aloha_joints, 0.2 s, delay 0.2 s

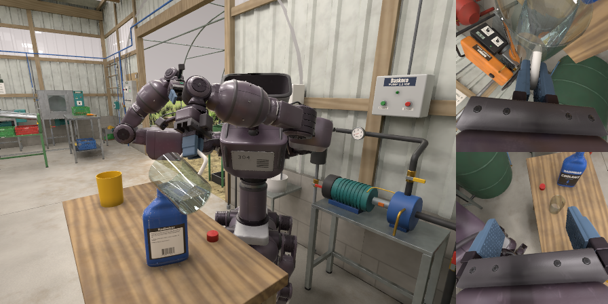R joints 58 96 64 134 -50 97 36, 352 -282 439, 65 51 -57, 67 -74 10, 94. L joints 141 24 -72 59 -107 94 -47, 800 -130 326, 54 6 -84, -79 37 -48, 10. Torso joints 107. Camera 1373 39 473, -96 -13 -24, -14 99 0
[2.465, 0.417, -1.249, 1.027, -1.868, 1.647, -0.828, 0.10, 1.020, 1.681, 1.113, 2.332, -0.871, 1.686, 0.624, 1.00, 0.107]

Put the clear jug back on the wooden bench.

[2.472, 0.415, -1.255, 1.032, -1.878, 1.650, -0.826, 0.00, 1.020, 1.681, 1.113, 2.333, -0.870, 1.686, 0.624, 1.00, 0.107]
